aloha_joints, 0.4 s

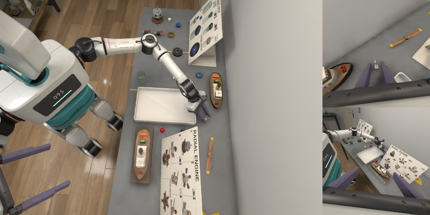R joints 89 49 -29 99 -63 101 -11, 410 -167 433, 20 73 -65, 97 -24 2, 128. L joints 76 56 -88 69 -109 40 23, 692 440 22, 64 1 -76, 2 -100 0, 36. Torso joints 284. Base. Camera 696 -9 1004, -24 32 -92, 79 61 1
[1.322, 0.973, -1.531, 1.206, -1.899, 0.697, 0.395, 0.28, 1.551, 0.856, -0.504, 1.720, -1.094, 1.769, -0.195, 1.00, 0.284, 0.000, 0.000, 0.000]

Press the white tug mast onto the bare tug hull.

[1.317, 0.965, -1.532, 1.197, -1.911, 0.693, 0.410, 0.00, 1.550, 0.856, -0.504, 1.719, -1.094, 1.769, -0.196, 1.00, 0.284, 0.000, 0.000, 0.000]
